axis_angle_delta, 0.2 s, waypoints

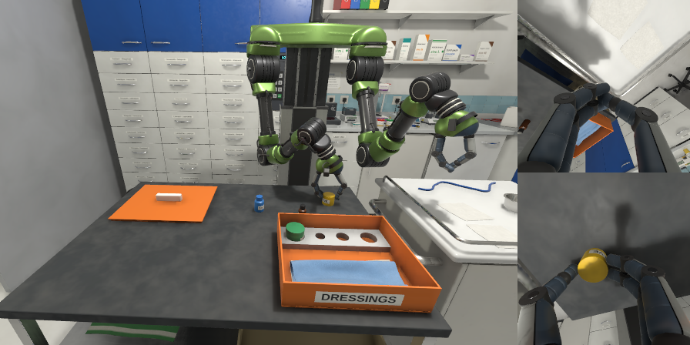R 451 16 918, 0 0 -100, -26 -97 0, 38, tips 0 -44 146, 12 12 145, -12 11 145. L 587 312 1083, 22 4 -98, 75 64 19, 0, tips 0 0 140, 12 0 144, -12 4 142. Base. Camera 1203 -208 1318, -92 -2 -39, -3 100 1

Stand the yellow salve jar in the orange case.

right position: 0.0 -0.1 0.6; gripper: 2.2; thumb: 0.0 0.0 0.0; index: 0.0 -0.6 -0.1; middle: 0.0 -0.6 -0.1
left position: 0.0 0.0 0.0; thumb: 0.0 0.7 0.3; index: 0.0 -0.8 0.3; middle: 0.0 -1.0 0.4
base: 0.0 0.0 0.0
